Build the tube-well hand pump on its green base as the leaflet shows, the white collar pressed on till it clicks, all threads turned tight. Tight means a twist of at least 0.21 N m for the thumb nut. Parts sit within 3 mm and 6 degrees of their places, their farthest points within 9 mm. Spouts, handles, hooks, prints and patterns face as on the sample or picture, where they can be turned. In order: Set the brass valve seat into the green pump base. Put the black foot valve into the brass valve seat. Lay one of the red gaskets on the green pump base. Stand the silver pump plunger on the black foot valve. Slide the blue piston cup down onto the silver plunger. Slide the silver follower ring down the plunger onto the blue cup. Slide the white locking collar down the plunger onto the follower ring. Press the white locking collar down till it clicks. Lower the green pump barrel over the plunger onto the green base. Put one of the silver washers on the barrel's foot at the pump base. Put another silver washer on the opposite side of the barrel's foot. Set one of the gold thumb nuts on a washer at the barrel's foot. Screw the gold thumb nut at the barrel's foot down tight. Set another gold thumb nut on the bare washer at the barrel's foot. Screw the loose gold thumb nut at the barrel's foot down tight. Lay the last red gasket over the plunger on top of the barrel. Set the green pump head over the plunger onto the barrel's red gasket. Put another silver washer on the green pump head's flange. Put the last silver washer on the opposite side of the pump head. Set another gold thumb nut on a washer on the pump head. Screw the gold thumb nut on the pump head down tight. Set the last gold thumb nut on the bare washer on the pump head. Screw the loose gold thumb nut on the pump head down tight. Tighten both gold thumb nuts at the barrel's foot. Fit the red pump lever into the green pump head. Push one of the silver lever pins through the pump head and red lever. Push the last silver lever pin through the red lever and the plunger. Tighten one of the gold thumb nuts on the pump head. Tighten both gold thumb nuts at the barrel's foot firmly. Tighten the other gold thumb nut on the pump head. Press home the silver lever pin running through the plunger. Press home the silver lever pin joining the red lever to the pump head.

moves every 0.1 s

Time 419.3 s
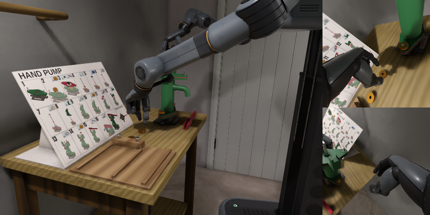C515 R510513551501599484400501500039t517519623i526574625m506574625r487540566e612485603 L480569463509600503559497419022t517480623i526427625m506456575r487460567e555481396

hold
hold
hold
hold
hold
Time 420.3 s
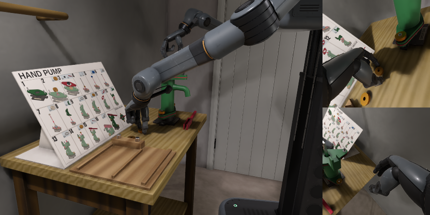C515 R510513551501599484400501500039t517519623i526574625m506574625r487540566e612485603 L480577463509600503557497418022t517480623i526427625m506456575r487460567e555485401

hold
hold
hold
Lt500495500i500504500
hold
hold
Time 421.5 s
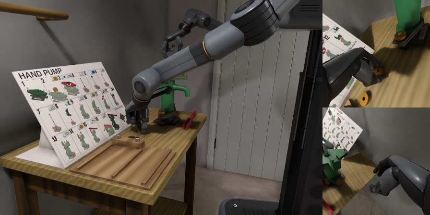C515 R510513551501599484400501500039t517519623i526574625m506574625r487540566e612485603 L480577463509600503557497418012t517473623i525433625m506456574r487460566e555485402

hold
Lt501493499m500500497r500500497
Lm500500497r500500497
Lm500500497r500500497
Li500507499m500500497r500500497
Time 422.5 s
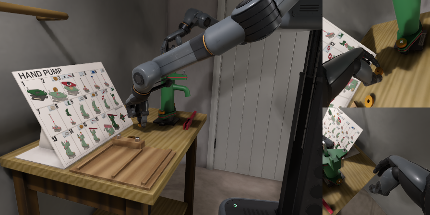C515 R510513551501599484400501500039t517519623i526574625m506574625r487540566e612485603 L480569465509600503555498417011t517473623i525434625m506456566r487460558e554483399

L500455520500507500500e491480492
L501454522500508500500
L500453524500508500500m500499499r500499499
L501455524500509499500
L502454526500509499500
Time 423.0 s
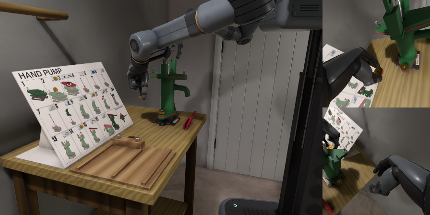C515 R510513551501599484400501500039t517519623i526574625m506574625r487540566e612485603 L480544477509600501542497409012t517473623i525434625m506455563r487458557e549473397

L503455526500509500500
L503456528500509500500
L504457529500510500500
L506460531500511499500
L508462534500511499500e484485518
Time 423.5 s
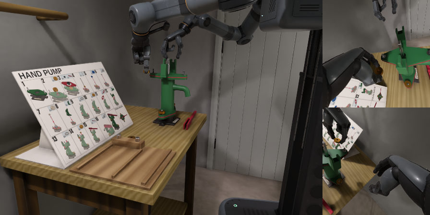C515 R510513551501599484400501500039t517519623i526574625m506574625r487540566e612485603 L483522493510600500524497403012t517473623i525434625m506455563r487458557e542466402

L511471535500512500500
L515485534500513500500
L514497526500510500500
L508504513500505500500
L503508503
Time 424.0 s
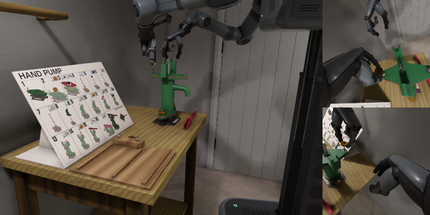C515 R510513551501599484400501500039t517519623i526574625m506574625r487540566e612485603 L489517506509600498508497400012t517473623i525434625m506455563r487458557e537464412

L501508499
L500506499
hold
hold
hold
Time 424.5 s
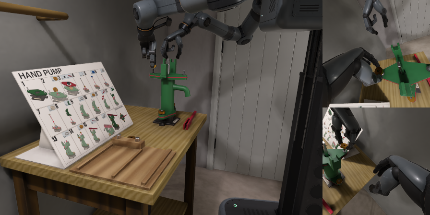C515 R510513551501599484400501500039t517519623i526574625m506574625r487540566e611485603 L489519506509600498508497400012t517473623i525434625m506455563r487458557e537465412

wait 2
L500500500
L500502501
L501504502
L501505501
L500505500
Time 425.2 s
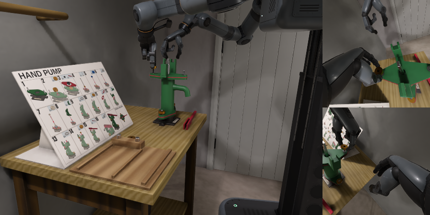C515 R510513551501599484400501500039t517519623i526574625m506574625r487540566e611485603 L489521506509600498508497400012t517473623i525434625m506455563r487458557e538466412

L500506500
L500505500
L500505500
L501504500t501492499i499508498r500499500
L501502500
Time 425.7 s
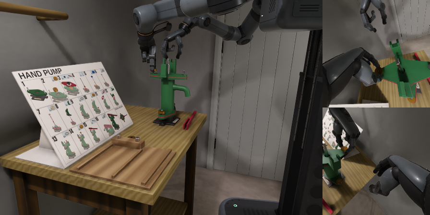C515 R510513551501599484400501500039t517519623i526574625m506574625r487540566e611485603 L489523506509600498508497400011t516472624i525435625m506455563r487458557e538467413

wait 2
Lt502493498i500506498
Lt501498500i500502500
Lt500501500i500499500
Lt500501500i500499500
Lt500502500i500498500
Lt500502500i500498500
Lt501506500i501494500m500500502r500501501
Lt501505500i501496500m500501506r500501505
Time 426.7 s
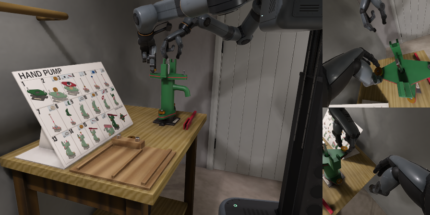C515 R510513551501599484400501500039t517519623i526574625m506574625r487540566e612485603 L489524506509600498508497400017t516477624i525431625m506455564r486457557e538467413

Lt501503500m500502507r500503507
Lm500501507r500502507
L500500500501501500500m500500506r500501505
L499501498505504499500r500500503
L498502497508508498500
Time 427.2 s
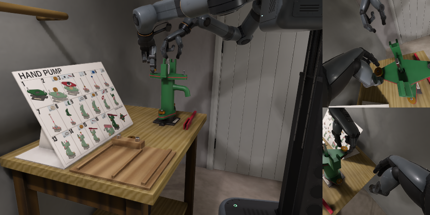C515 R510513551501599484400501500039t517519623i526574625m506574625r487540566e612485603 L489524506510600501506500400021t517480624i526429625m506457574r487460566e538468413

L497503496510510497500r500500501
L497503496511510497500m500500501
L497503496511510497500
L497502497509509498500
L499502498506505498500
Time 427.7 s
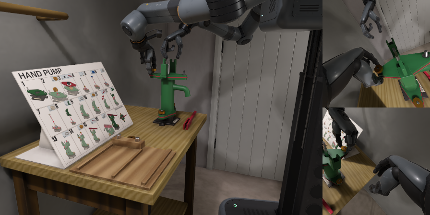C515 R510513551501599484400501500039t517519623i526574625m506574625r487540566e612485603 L487525505516597517488519403021t517480624i526427625m506457575r487460566e539472415

L499501499502502499500
L500500499
hold
L501500498i500502500
L507500489i500502499
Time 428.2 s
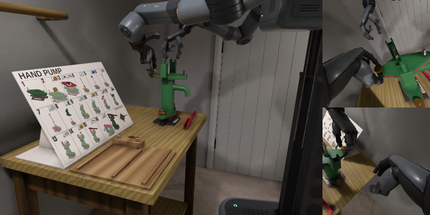C515 R510513551501599484400501500039t517519623i526574625m506574625r487540566e612485603 L487525505517597519487521403022t517480624i526427625m506457575r487460566e539472416

L513500480499500500500i500503499
L510500476e508497477
L501500478i499508499
L489500486i499507499
L481501497i500502500
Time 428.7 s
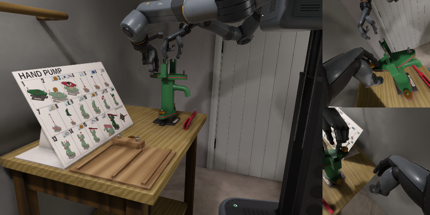C515 R510513551501599484400501500039t517519623i526574625m506574625r487540566e612485603 L489525495517597518487520403020t517480624i526431624m506457575r487460566e542472408

L479501508i500498501
L482500516
L490500520i500494501
L500500521i501493501
R501500501 L511500515i501492501
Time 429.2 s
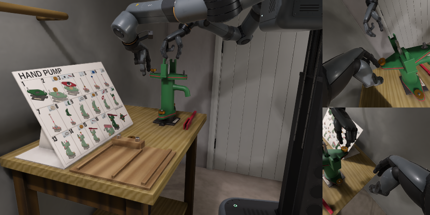C515 R510514551501599484400501500039t517519623i526574625m506574625r487540566e611485603 L482526501517597518487520403019t517480624i525433624m506457575r487460566e538471419

L521500506i501492501
L526500494i501494501
R502498498 L524500482e511501471
L513500478i500503500
L501501479i499506499
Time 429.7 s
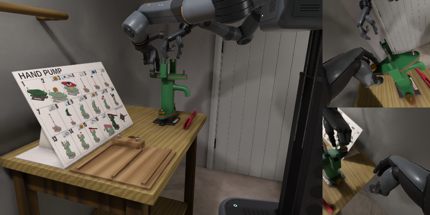C515 R510513551501599484400501500039t517519623i526574625m506574625r487540566e612485603 L491526499517597517487520403024t517479624i526422626m506457575r487460566e542472409

R498501500 L489500488i500505499
L482501498i500504499
L479500509
L480500516
L489501521i500496501
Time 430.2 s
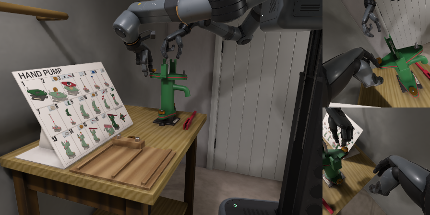C515 R510513551501599484400501500039t517519623i526574625m506574625r487540566e611485603 L483525497517597518487520403019t517480624i525433624m506457575r487460566e539471416

R500501502 L499501521
L512501515i501493502
L521500506i501493501
R501498499 L525500493500500500500e509502475
L523500482
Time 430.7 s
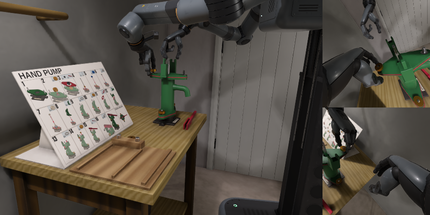C515 R510514552501599484400501500039t517519623i526574625m506574625r487540566e612485604 L487526503517597518487520403024t517479624i526422626m506457575r487460566e540472414

L513500478i500505500
R500500498 L501500479i499508500
L489500488i499506500
L482501498i500504499
L480501509i500501499
